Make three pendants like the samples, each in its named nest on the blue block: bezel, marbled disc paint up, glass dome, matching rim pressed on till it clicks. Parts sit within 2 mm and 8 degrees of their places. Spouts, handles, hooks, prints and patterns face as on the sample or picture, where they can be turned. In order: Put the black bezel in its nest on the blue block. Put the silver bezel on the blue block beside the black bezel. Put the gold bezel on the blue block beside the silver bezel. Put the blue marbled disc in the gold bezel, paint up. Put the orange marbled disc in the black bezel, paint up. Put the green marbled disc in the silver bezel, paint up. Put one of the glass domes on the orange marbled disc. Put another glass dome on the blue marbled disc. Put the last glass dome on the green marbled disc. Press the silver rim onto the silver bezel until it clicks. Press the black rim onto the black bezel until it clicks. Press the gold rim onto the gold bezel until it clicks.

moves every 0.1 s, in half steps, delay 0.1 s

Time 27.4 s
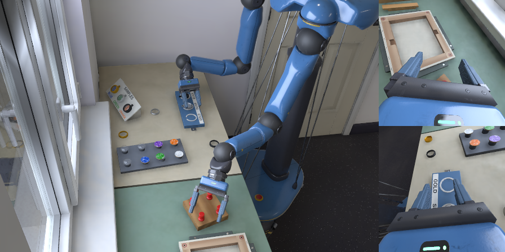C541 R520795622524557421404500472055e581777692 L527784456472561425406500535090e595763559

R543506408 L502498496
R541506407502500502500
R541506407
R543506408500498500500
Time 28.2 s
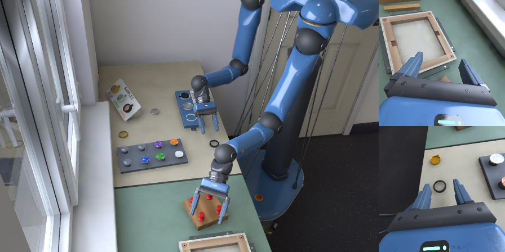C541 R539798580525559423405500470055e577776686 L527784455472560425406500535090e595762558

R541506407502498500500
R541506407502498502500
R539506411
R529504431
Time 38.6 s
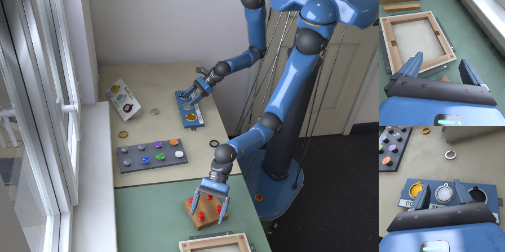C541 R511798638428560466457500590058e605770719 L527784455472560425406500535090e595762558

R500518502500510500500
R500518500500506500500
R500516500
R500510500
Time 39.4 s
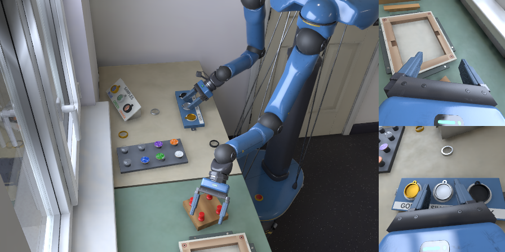C541 R511802638426560470463500593058e602770719 L527784455472560425406500535090e595762558

hold
hold
hold
hold
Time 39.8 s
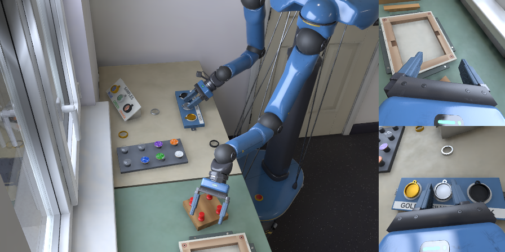C541 R511803638426560470463500593042e602770719 L527784455472560425406500535090e595762558

R500498500
R500496500500498500500
R500494500500494500496
R500496500500494500500
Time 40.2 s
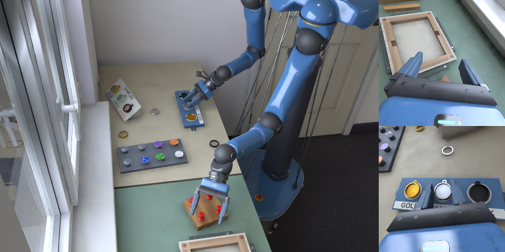C541 R511802638426560469462500592041e602770719 L527784455472560425406500535090e595762558

R500498500500494500500
R500498498500494500500
R502500498500494500500
R502504500500494500500
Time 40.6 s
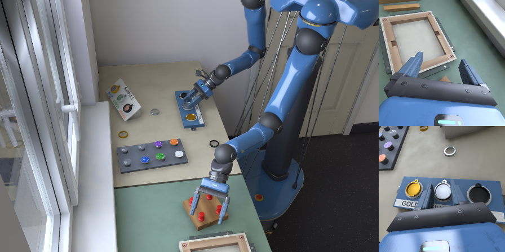C541 R511802638428560466457500590041e604770719 L527784455472560425406500535090e595762558

R500506500500496500510
R500504500
R500502500
hold
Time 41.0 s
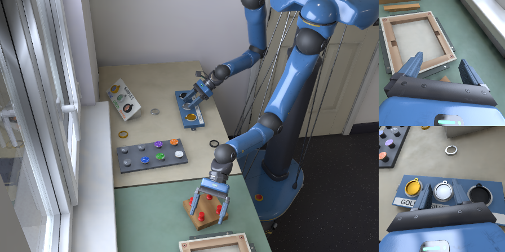C541 R511803638429560464455500589051e605770719 L527784455472560425406500535090e595762558

hold
hold
R500482500
R498464496
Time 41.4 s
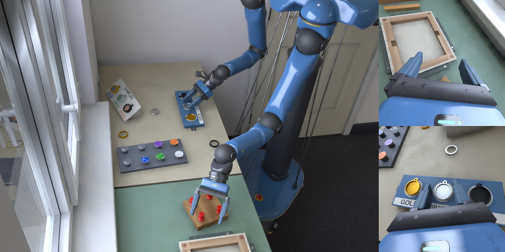C541 R511802638429560464455500589051e605770719 L527784455472560425406500535090e595762558

R487460472500498500497
R474464441498494502497
R465478421498492502500
R459492412500492502500
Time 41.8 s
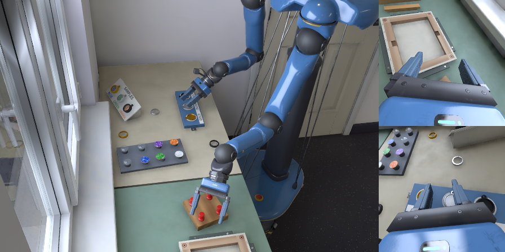C541 R507794629429559462453500588048e600772714 L527784455472560425406500535090e595762558

R457498408500492502500
R459500408498492502500
R461498411498492502500
R461498411498492502500
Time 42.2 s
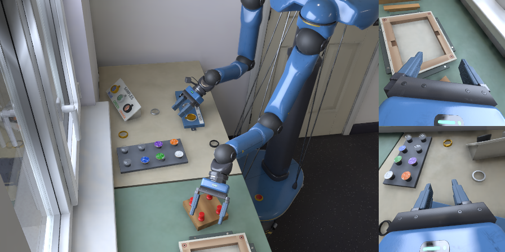C541 R498794608431558458448500585048e586776698 L527784455472560425406500535090e595762558

R459498408498492502500
R459500410498492502500
R459500410498492502500
R459498408498492502500
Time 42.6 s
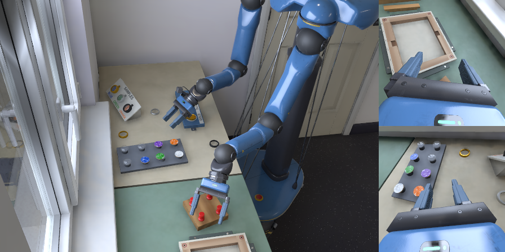C541 R488794588432557453443500582048e575776682 L527784455472560425406500535090e595762558

R459498410498492502500
R459500410498490502500
R461500409498490502500
R461500411498492502500
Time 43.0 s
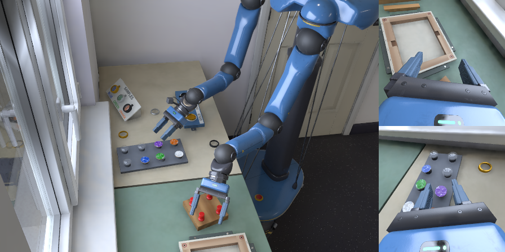C541 R479794567435555448437500578048e564771666 L527784455472560425406500535090e595762558

R459500412498492502500
R461498417498492502500
R472498437498494502500
R481500459
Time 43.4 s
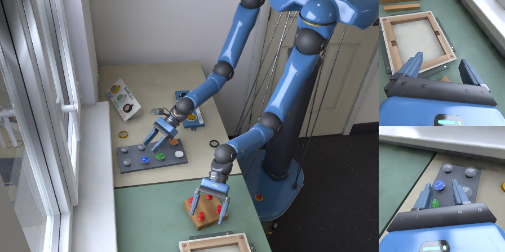C541 R470793548437553443433500574048e553760649 L527784455472561425406500535090e595762558

R491500482500498500500
R498500496
hold
hold
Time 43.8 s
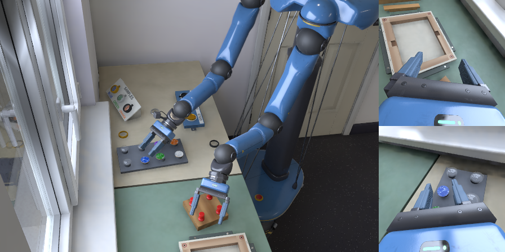C541 R469794544438553443432500574048e550755644 L527784455472560425406500535090e595762558

hold
hold
hold
hold
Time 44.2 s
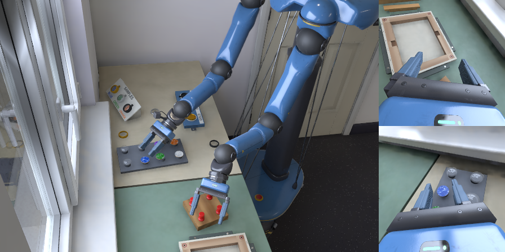C541 R469794544438553443432500573048e550755644 L527784455472560425406500535090e595762558

hold
R494508496
R490518490
R490524488
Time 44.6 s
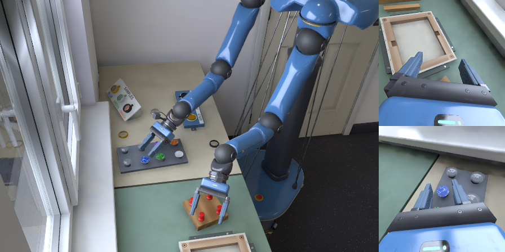C541 R468795544438553443432500574048e549755644 L527784455472560425406500535090e595762558

R492526488
R496524494
R500518498
hold
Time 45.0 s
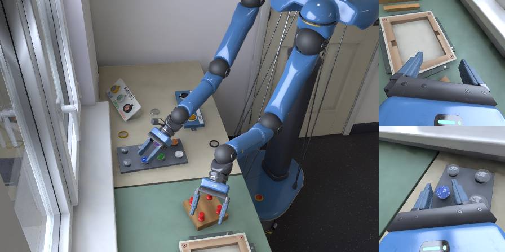C541 R466801541438553443432500574048e547751640 L527784455472561425406500535090e595762558

R500502500
hold
R500500500500500500484
hold
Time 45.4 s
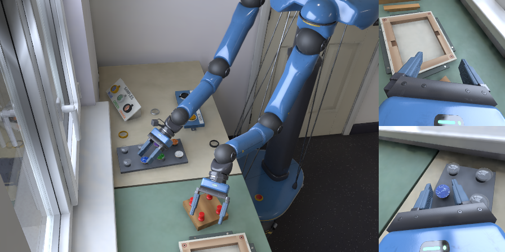C541 R466802541438553443432500574048e546750639 L527784455472560425406500535090e595762558

hold
hold
R500498502
hold
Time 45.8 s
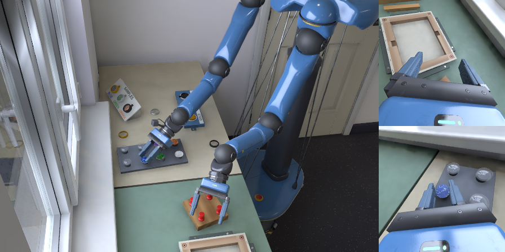C541 R466802541438553443432500573035e546750639 L527784455472560425406500535090e595762558

R500500500500500500496
hold
R502498500
hold
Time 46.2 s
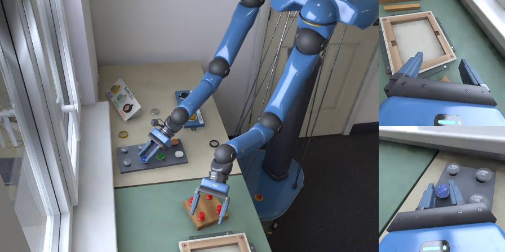C541 R466802541438553443432500573035e546750639 L527784455472560425406500535090e595762558

hold
R500482500
R502464504
R515460527500504500500
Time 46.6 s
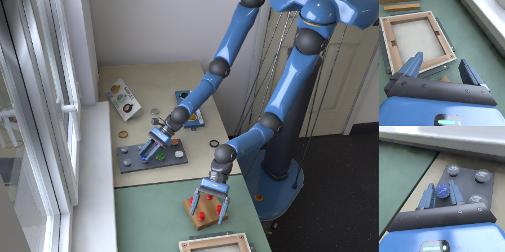C541 R466799541438553442432500573035e547751640 L527784455472561425406500535090e595762558

R532466553500508500500
R545480572500510500500
R553496580500510500500
R555504584500512502500
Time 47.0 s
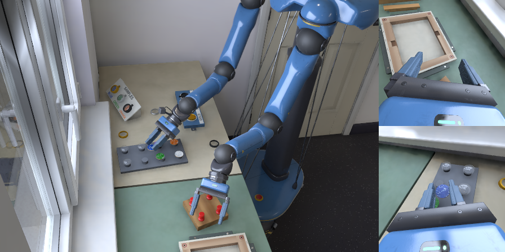C541 R474793554435553446436500577035e555761650 L527784455472560425406500535090e595762558

R555504584500512502500
R553504584500512500500
R553504584500512500500
R555504584500512500500
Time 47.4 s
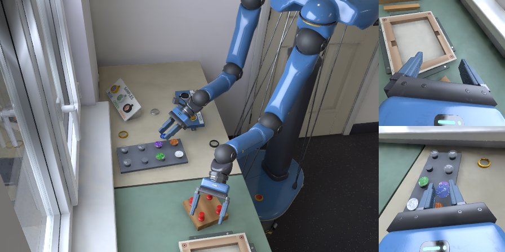C541 R486794572430553452443500582035e567771667 L527784455472560425406500535090e595762558

R555504584500512500500
R555504584500514500500
R553504584500514500500
R553504584500512500500
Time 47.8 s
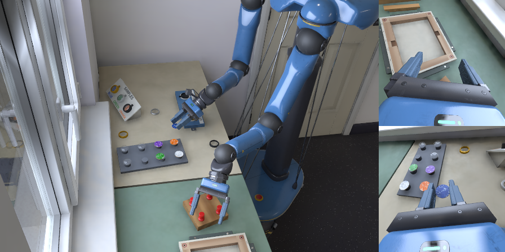C541 R498794591426553458451501587035e577776683 L527784455472560425406500535090e595762558

R555504584502512500500
R553504584502512500500
R549504578500510500500
R540504559500508502500
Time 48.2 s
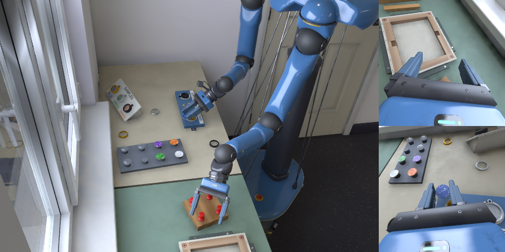C541 R510795609423553465459500591035e586776700 L527784455472560425406500535090e595762558

R527502541500506502500
R511502520500504500500
hold
hold
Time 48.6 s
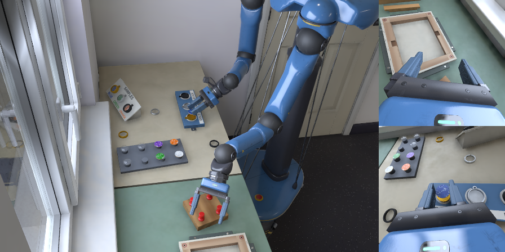C541 R515796617421553468462500593035e589775710 L527784455472560425406500535090e595762558

hold
R502514500500502500500
R502526500
R500526500500502500500
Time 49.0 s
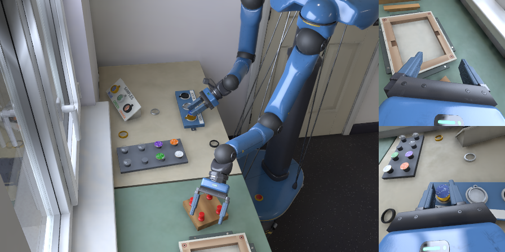C541 R515798617421553469463500593035e588775710 L527784455472560425406500535090e595762558

R500522500500502500511
R500512500
hold
hold
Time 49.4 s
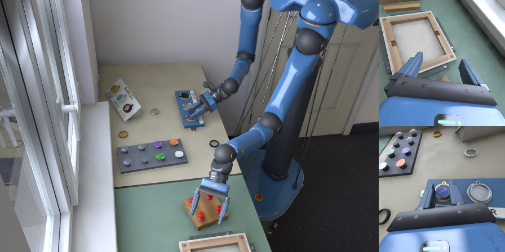C541 R515802617421553469464500593035e588775710 L527784455472560425406500535090e595762558

hold
hold
hold
hold
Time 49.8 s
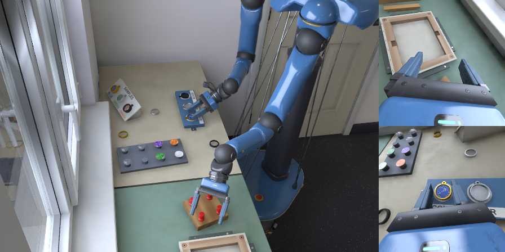C541 R515802617421553469464500593046e588775710 L527784455472560425406500535090e595762558

R502482500
R498464494500498500503
R487460470500492498500
R476464441502486498500
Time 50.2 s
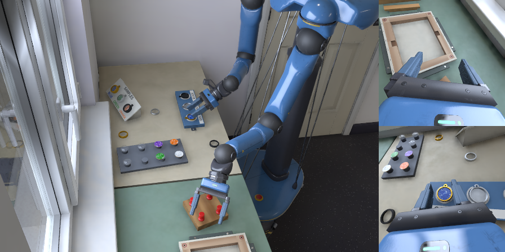C541 R515797615421553468463500593046e588775710 L527784455472560425406500535090e595762558

R467480419502480498500
R463496409500478498500
R461502405500476498500
R463502407502476498500
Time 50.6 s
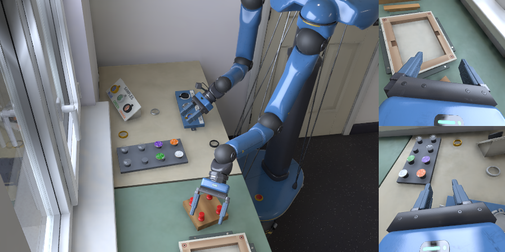C541 R507793597428555457449500586049e584776696 L527784455472561425406500535090e595762558

R463500409502476498500
R467502413500478498500
R474502433500482498500
R484500455500488498500
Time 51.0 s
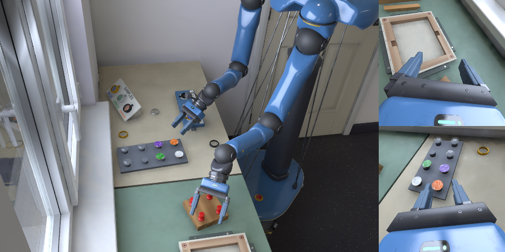C541 R499794577437556447435500576049e575775679 L527784455472560425406500535090e595762558

R493500478500494498500
R498500494
hold
hold
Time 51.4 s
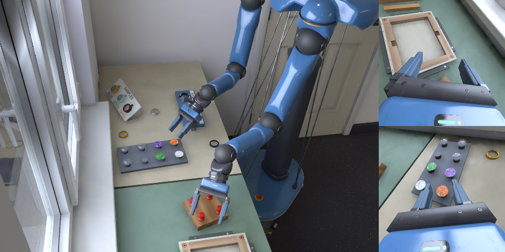C541 R498794573440557444432500574049e572774674 L527784455472560425406500535090e595762558

R498510494
R494520488
R495526486
R494526488
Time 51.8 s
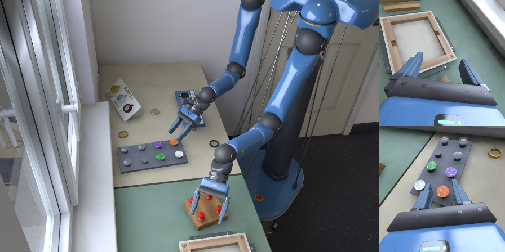C541 R497797571440557444432500574049e571774674 L527784455472560425406500535090e595762558

R496522494
R500518498
R502512500
hold
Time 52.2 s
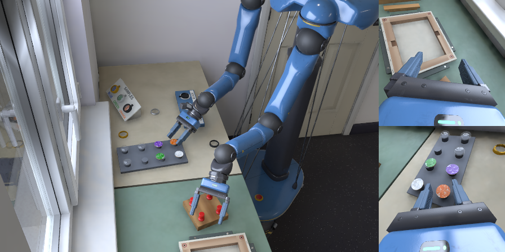C541 R496802570440557444432500574049e571774672 L527784455472560425406500535090e595762558

hold
R500498502500500500483
hold
R500500500
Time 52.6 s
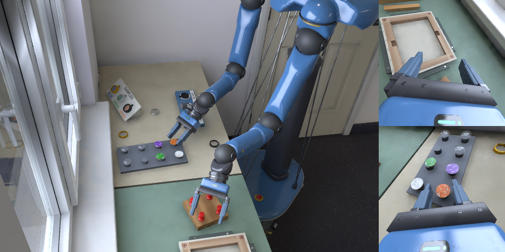C541 R496802570440557444432500574049e571774673 L527784455472560425406500535090e595762558

hold
hold
hold
R500498500500500500496
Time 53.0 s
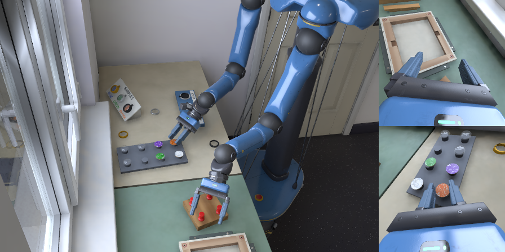C541 R496802570440557444432500574035e571774673 L527784455472560425406500535090e595762558

hold
hold
hold
R500482500
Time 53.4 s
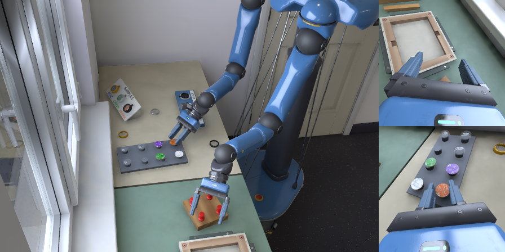C541 R496802570440557444432500574035e571774672 L527784455472560425406500535090e595762558

R502462508500502500500
R503460540500516500500
R505468574500534500500
R506482598500544502500
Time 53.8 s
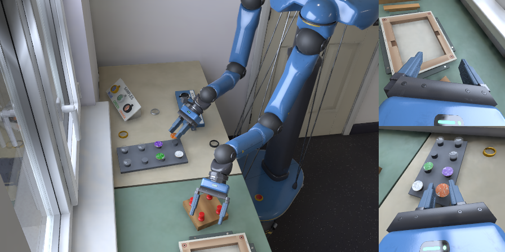C541 R497795576435557450439501579035e572774674 L527784454472561425406500535090e595762558

R508496610500550502500
R510502614500552500500
R510504614502552500500
R510504614502552500500
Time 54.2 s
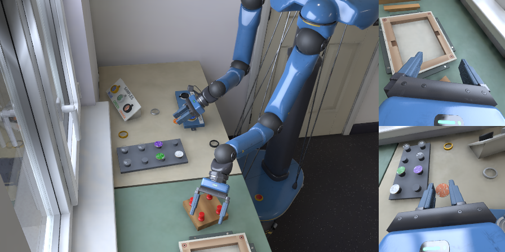C541 R499794600421557476472501596035e578776684 L527784455472560425406500535090e595762558

R512504615500552500500
R514504617500552500500
R514502617502552500500
R516502615502552500500
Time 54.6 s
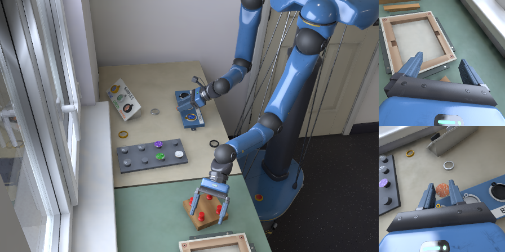C541 R502795626418557508510500600035e582777692 L527784455472560425406500535090e595762558

R516504615500552500500
R516504615500552500500
R518502609502550500500
R515502585502540500500
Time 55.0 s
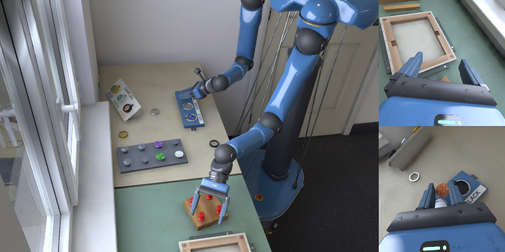C541 R505795650427557538547501589035e585776697 L527784455472560425406500535090e595762558

R510502556502526500500
R505502530502514500500
hold
hold
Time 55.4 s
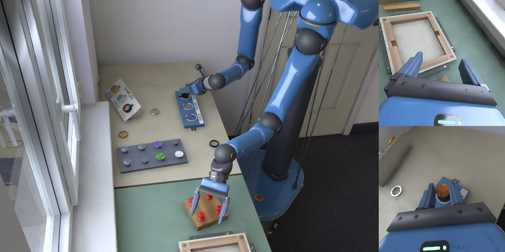C541 R507796661435557550561500579035e586776699 L527784455472560425406500535090e595762558

hold
R502512498
R504526496500498500500
R504528498
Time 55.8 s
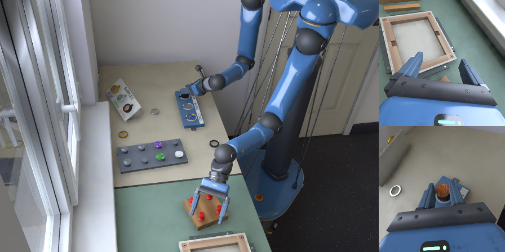C541 R507798661435557550561499579035e586776699 L527784455472560425406500535090e595762558

R502520500498498500510
R500510500
R500504500500500500500
R500500500
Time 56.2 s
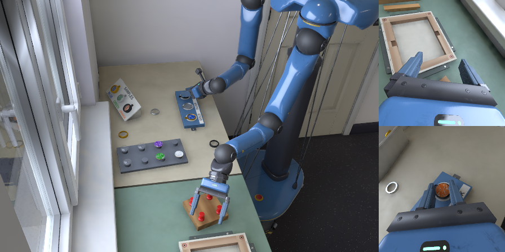C541 R508802661434557549560500580042e587776700 L527784455472560425406500535090e595762558

hold
hold
hold
hold
